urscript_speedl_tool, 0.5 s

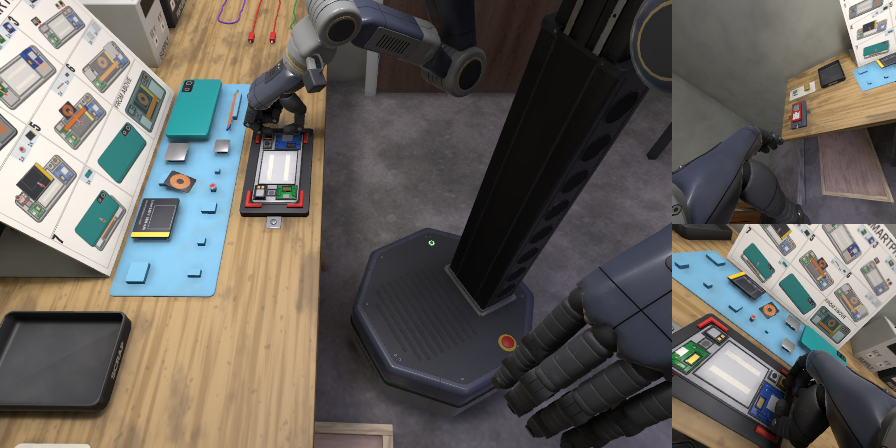R -105 550 603, 7 100 0, -100 7 1, 9, tips 18 30 106, 18 63 108, 6 44 73, -10 39 63, -22 40 58. L 167 304 117, 0 100 0, 89 0 45, 96, tips 15 12 123, 21 -106 124, 4 -106 125, -13 -107 122, -28 -104 102. Base. Camera 1420, -1 81 59, 100 1 0

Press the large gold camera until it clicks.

speedl(in_tool([0.001, 0.001, 0.023, 0.00, 0.00, 0.00]), a=5) # right
rq_move(229) # right
set_thumb([0.000, 0.000, 0.000]) # right
set_index([0.000, 0.004, 0.002]) # right
set_middle([0.000, 0.000, 0.000]) # right
set_ring([0.000, 0.002, 0.003]) # right
set_little([0.002, -0.002, 0.002]) # right
speedl(in_tool([0.000, 0.001, 0.000, 0.00, 0.00, 0.00]), a=5) # left
rq_move(0) # left
set_thumb([0.000, 0.000, 0.000]) # left
set_index([0.000, 0.000, 0.000]) # left
set_middle([0.000, 0.000, 0.000]) # left
set_ring([0.000, 0.000, 0.000]) # left
set_little([0.000, 0.000, 0.000]) # left
set_base([0.000, 0.000, 0.000])
